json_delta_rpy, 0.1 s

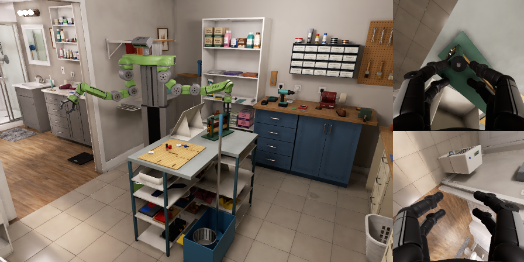R 547 -553 265, 56 -43 -70, 56 -43 71, 53, tips 19 -34 146, 18 35 146, -18 35 146, -18 -34 146. L 3 783 207, 0 0 -100, 94 33 0, 35, tips 19 26 146, 18 -25 147, -18 -24 146, -18 25 146. Base. Camera 2360 1094 896, -91 -23 -35, -25 97 1

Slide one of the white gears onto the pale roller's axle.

{"left": {"position": {"x": 1.2, "y": -0.7, "z": 8.0}, "grip": 0.27}}
